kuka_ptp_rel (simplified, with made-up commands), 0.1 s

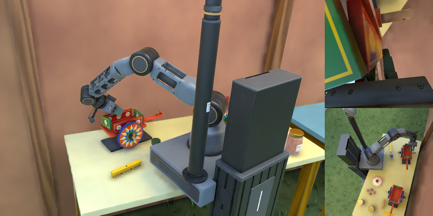R joints -32 56 76 -41 84 -40, 525 147 900, -2 -78 -62, 100 0 -3, 19. Torso joints 507. Base. Camera -680 787 1585, 72 -54 -44, -59 -81 4

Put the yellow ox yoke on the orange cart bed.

PTP_REL {A1 -0.08, A2 -0.38, A3 -0.08, A4 0.07, A5 0.38, A6 -0.25}
